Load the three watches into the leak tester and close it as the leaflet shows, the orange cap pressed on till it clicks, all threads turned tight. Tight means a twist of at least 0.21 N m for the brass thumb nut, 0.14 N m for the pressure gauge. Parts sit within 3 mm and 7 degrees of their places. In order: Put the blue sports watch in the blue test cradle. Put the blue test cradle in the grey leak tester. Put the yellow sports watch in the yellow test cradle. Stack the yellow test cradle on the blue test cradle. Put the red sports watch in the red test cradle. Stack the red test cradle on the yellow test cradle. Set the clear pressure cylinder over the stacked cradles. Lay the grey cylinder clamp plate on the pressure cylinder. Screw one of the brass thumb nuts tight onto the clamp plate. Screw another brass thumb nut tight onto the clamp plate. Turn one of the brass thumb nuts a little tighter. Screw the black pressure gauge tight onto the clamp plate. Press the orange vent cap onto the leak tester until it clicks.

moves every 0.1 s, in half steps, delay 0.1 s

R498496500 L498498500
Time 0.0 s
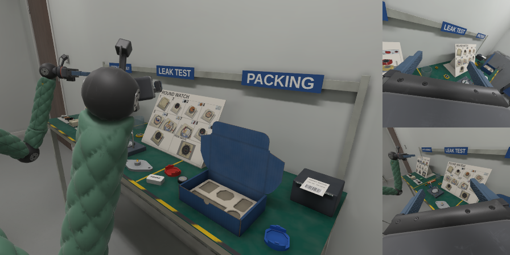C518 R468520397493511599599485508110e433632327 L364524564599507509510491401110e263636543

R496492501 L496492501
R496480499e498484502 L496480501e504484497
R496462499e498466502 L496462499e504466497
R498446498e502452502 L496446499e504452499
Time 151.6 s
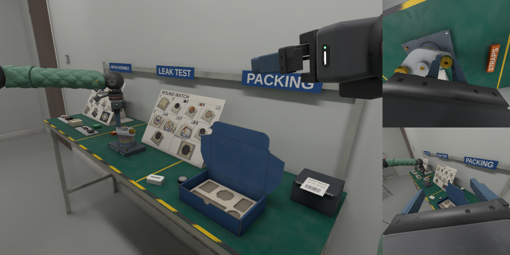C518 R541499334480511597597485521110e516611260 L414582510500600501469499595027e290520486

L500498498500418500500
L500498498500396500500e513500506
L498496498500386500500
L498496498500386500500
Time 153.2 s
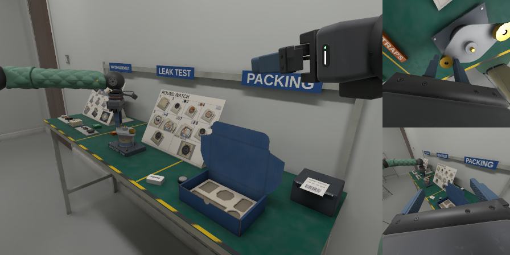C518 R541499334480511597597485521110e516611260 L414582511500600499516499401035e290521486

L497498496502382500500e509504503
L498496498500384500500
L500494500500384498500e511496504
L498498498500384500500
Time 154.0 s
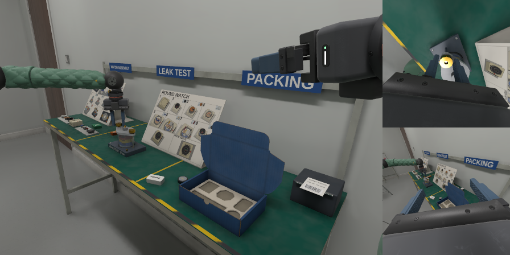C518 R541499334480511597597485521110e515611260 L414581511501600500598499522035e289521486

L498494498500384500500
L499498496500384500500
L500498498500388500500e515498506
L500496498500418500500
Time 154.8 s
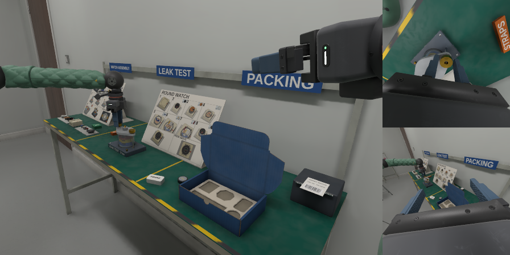C518 R541499334480511597597485521110e516611260 L414581510500600501514499599035e289520486

hold
L500498498500524500482
L500498498500550500500
L500496500500580500500
L500496498502602500500
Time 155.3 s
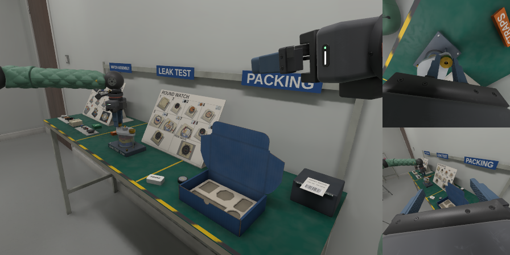C518 R541499334480511597597485521110e516611260 L414581510500600500530500595028e289521486

L500496500502614500500e513500504
L500496498500616500500
L500496498500618500500
L500496498500618500500e513498506
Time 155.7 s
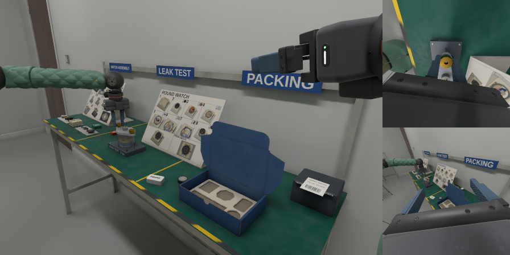C518 R541499334480511597597485521110e516611260 L414581511500600500587499549028e290521486

L500496500500614500500
L500496500500614500500
L500496500500614500500
L500496498500614500500e513502504
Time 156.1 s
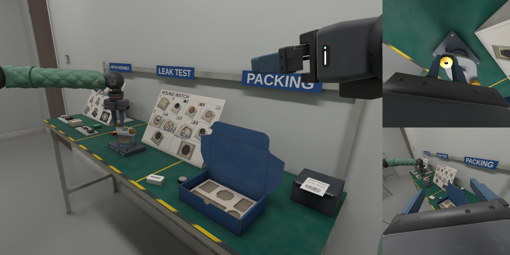C518 R541499334480511597597485521110e516611260 L414581511500600500595500468027e290521486

L500496498500618500500
L500496498500616500500
L500496498500618500500e511500504
L500496498500616500500
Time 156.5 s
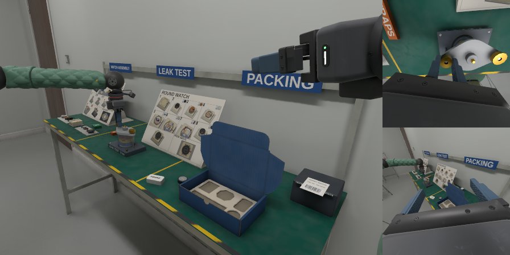C518 R541499334480511597597485521110e515611260 L414582510500600499541499409027e290521486

L500496498500614500500
L500496498500616500500
L500496498500618500500e513500504
L500496498500618500500
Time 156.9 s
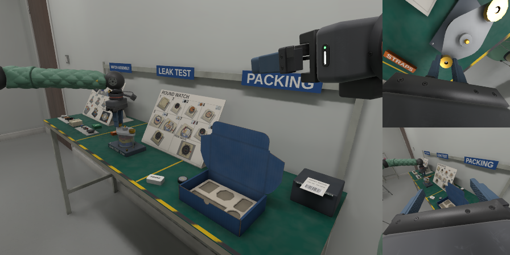C518 R541499334480511597597485521110e516611260 L414582510500600499462499407027e290521486

L500496498500618500500
L500496498500614500500e511500504
L500498498500618500500
L498498498500618500500
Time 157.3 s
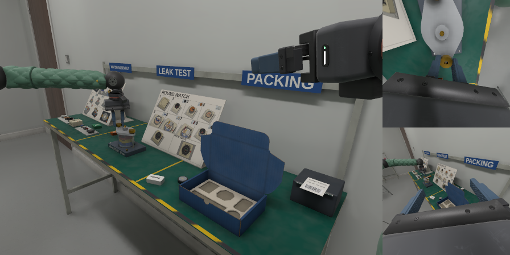C518 R541499334480511597597485521110e515611260 L414582510499600500407499464027e290521486

L498498498500616500500
L498498498500616500500e509498505
L498498498500616500500
L500498498500618500500
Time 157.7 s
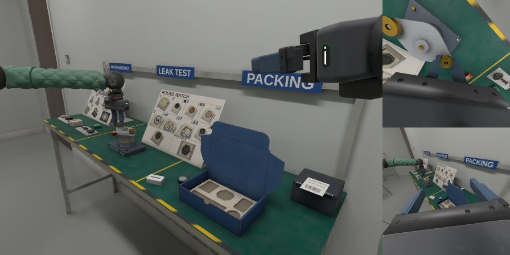C518 R541499334480511597597485521110e515611260 L414582510499600500410499545027e290521486

L500498498500614500500
L500498498500584500500
L500496498500540500500
hold
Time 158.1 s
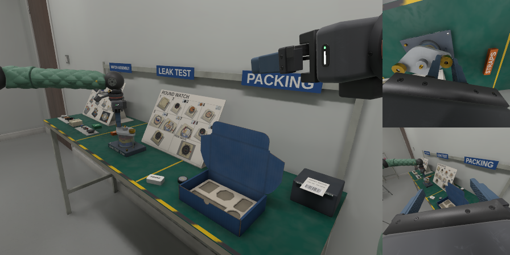C518 R541499334480511597597485521110e515611260 L414582510500600501465499594027e290521486

hold
L500496498500476500510e511496504
L500496498500450500508
L500496498500418500500
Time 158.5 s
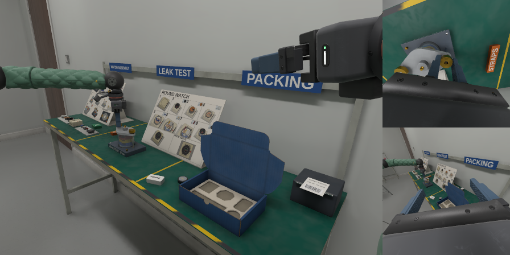C518 R541499334480511597597485521110e515611260 L414582510500600501465499593027e290521486

L500498498500396500500
L498498498500388500500e513500506
L498498498500384500500
L500496498500382500500
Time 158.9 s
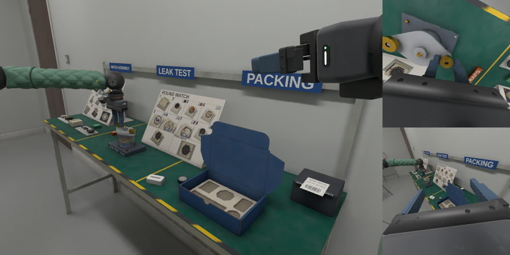C518 R541499334480511597597485521110e516611260 L414582510499600500415499552035e290521486

L500498498500382500500
L500498498500386500500e513502504
L500496500500384500500
L500494500502384500500
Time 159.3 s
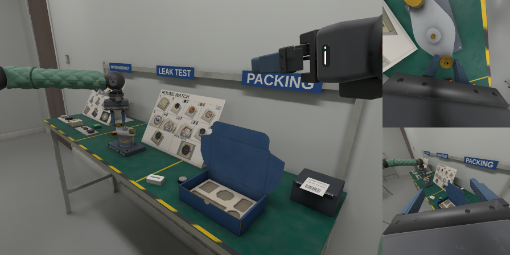C518 R541499334480511597597485521110e516611260 L414582510499600499404499472035e290521486

L498498498502384500500e511500504
L498498498500386500500
L498496500500384500500
L500496500500384500500
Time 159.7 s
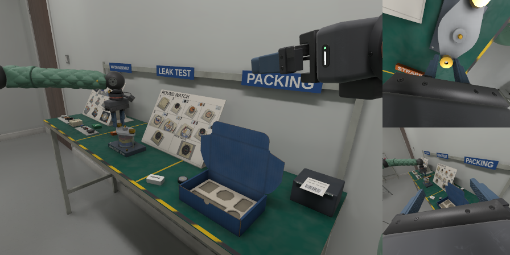C518 R541499334480511597597485521110e516611260 L414582510499600499456499410035e290520486

L500498498500384500500e507500503
L498498498502386500500
L498496498502382500500
L498496498500384500500
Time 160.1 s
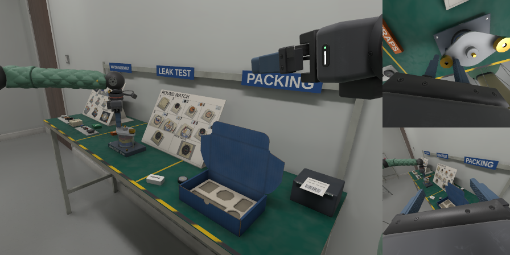C518 R541499334480511597597485521110e516611260 L414582511500600499536499407035e290521486

L498498498500384500500e511498504
L498498498500386500500
L500496498502384500500
L500496498502382500500
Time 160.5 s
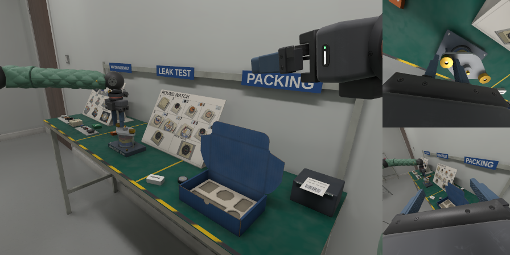C518 R541499334480511597597485521110e516611260 L414582511500600500592500462035e290520486

L498496498500384500500e513502504
L498498498500384500500
L498496498500384500500
L499498496500384500500e513502504
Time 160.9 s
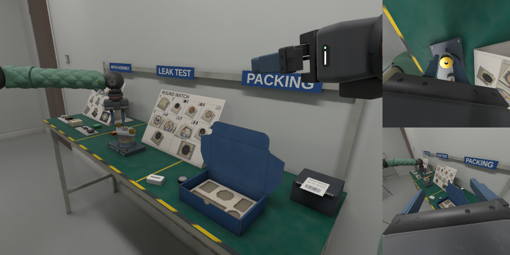C518 R541499334480511597597485521110e516611260 L414582511500600500590500543035e289521486

L498496498500382500500
L500496498502386500500
L498498498500418500500
L500498498500460500500
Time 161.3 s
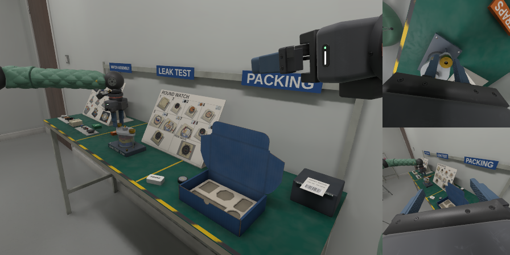C518 R541499334480511597597485521110e515611260 L414582510500600501531499595035e290521486

hold
hold
L498496498500524500482
L498496498500550500500e511496504
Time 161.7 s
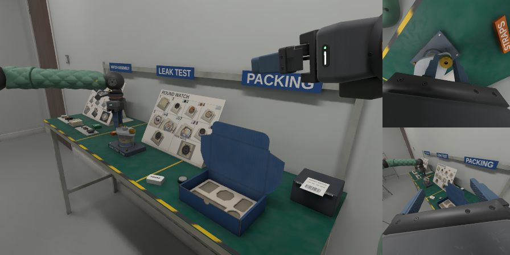C518 R541499334480511597597485521110e515611260 L414582510500600501514499599035e290521486

L498496498500582500500
L498496498500602500500
L500496498500612500500
L500496498500614500500e513500504
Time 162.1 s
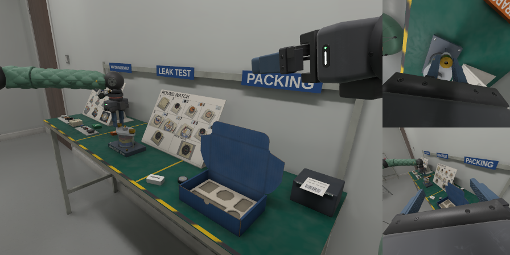C518 R541499334480511597597485521110e516611260 L414582510500600501561499579028e290521486

L500496500500618500500
L500496500500616500500
L500496498500616500500e513500504
L500496498500616500500
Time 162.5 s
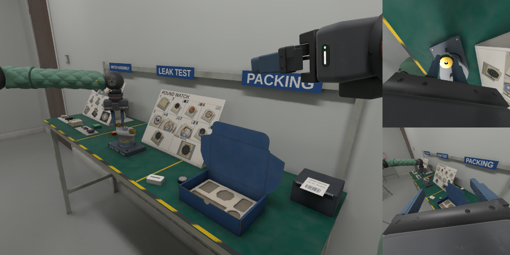C518 R541499334480511597597485521110e516611260 L414582511501600501600499509028e289521486

L500496498500616500500
L500496498500616500500
L500496498500616500500e517500505
L500496498500616500500
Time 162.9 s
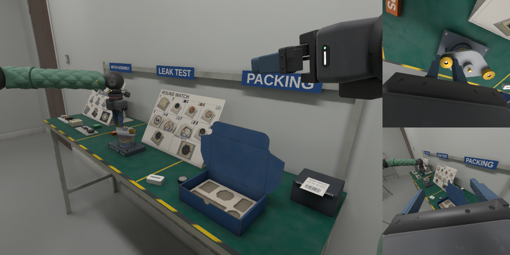C518 R541499334480511597597485521110e515611260 L414582510501600500574499433028e289521486

L500496498500618500500
L500496498500618500500e517500505
L500496498500618500500
L500496498500616500500
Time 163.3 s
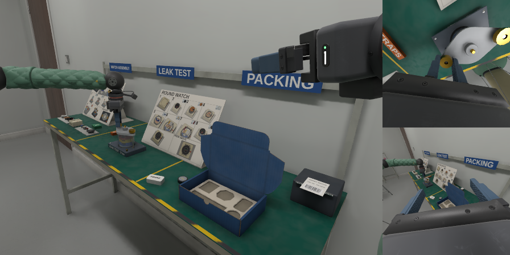C518 R541499334480511597597485521110e516611260 L415582510500600499502499400028e290521486

L500496498500614500500
L500496498500616500500e511498504
L500496498500616500500
L498496498500616500500
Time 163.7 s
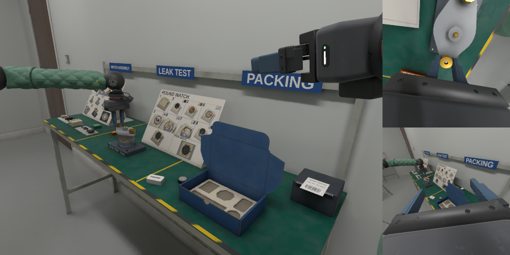C518 R541499334480511597597485521110e516611260 L414582510499600499428499430028e290521486

L498496498500618500500
L498496498500618500500e511498504
L498496498500616500500
L498496498500616500500
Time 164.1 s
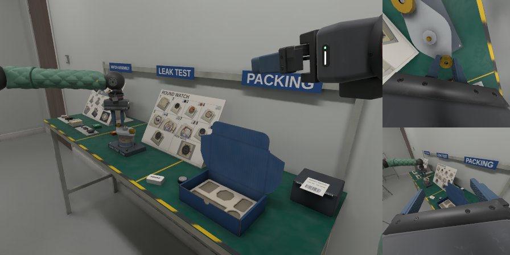C518 R541499334480511597597485521110e516611260 L414582510499600500400499506028e290521486

L498496498500614500500
L498496498500618500500e511500504
L498496498500614500500
L500496498500586500500
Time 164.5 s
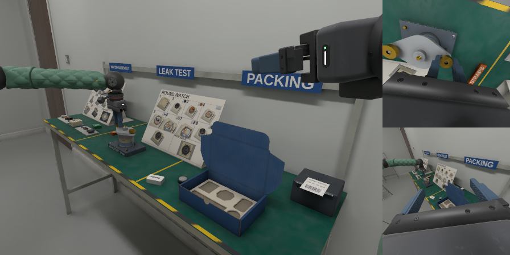C518 R541499334480511597597485521110e516611260 L414582510499600501436499577028e290521486

L500496498500540500500
L500496498500510500500
hold
L498496498500500500510
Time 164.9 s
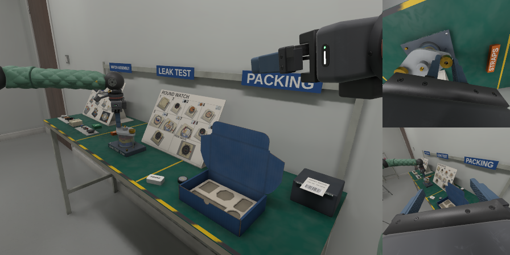C518 R541499334480511597597485521110e516611260 L414582510500600501469499595028e290521486

L500496498500484500507
L500496498500460500500
L500496498500428500500e511498504
L498498498500402500500
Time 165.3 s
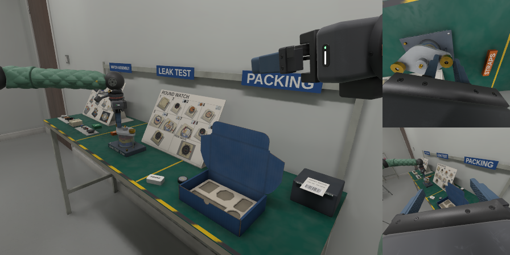C518 R541499334480511597597485521110e516611260 L414582510499600501452499588035e290521486

L500498498500390500500
L500498498500384500500e513504504
L500496498500384500500
L500496498500384500500
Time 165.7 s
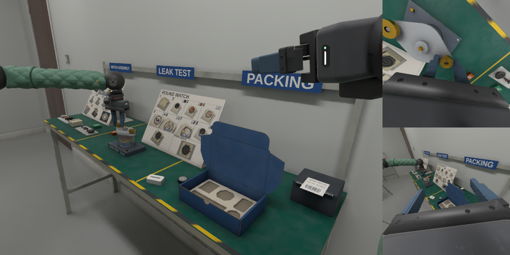C518 R541499334480511597597485521110e515611260 L414582510499600500404499529035e290521486

L500498498500384500500e511502504
L498498498502382500500
L498496498502382500500
L500496498500384500500e511500504
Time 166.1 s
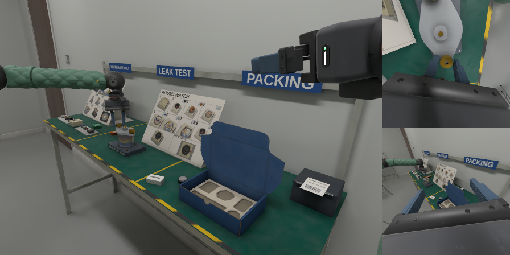C518 R541499334480511597597485521110e516611260 L414582510499600500414499449035e290521486

L500496500500386498500
L500496500500386500500
L498498498500382500500
L500498498500382500500e513502504
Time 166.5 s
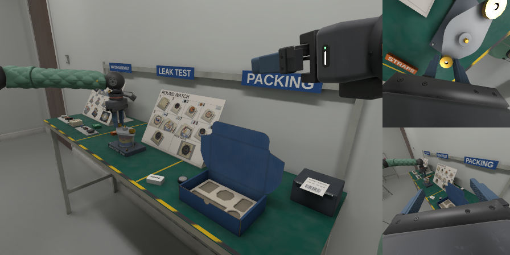C518 R541499334480511597597485521110e515611260 L415582510500600499478499402035e290521486

L498498498502384500500
L498496500502386500500
L498498500500386500500
L500496500500386500500e511498504
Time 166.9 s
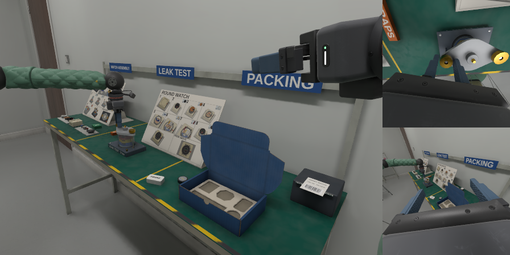C518 R541499334480511597597485521110e515611260 L414582511500600500557500418035e290521486

L500496498500384500500
L498496498500384500500
L498498498500384500500
L498498498502382500500e513500504
